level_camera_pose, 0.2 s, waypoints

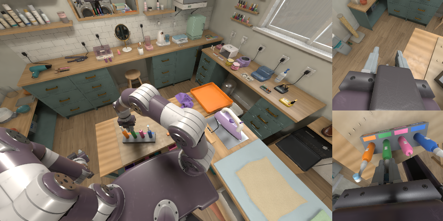R -238 683 334, 1 99 -14, 100 0 2, 13. L -508 651 158, -68 57 47, 67 22 71, 44. Base. Camera 867, 0 81 59, 100 0 0
R440671333501599486600500502013 L373663289432557547567522571044 B500500500

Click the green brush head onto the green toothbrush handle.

R440672334501599486600500502000
